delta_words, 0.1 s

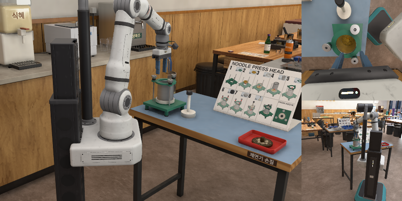R 68 433 1797, 0 100 0, -61 0 -79, 50. Base. Camera 656, 1 32 95, 100 -3 0

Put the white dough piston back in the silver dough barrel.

R right 48 down 3 near 27 ccw 28 B500500500
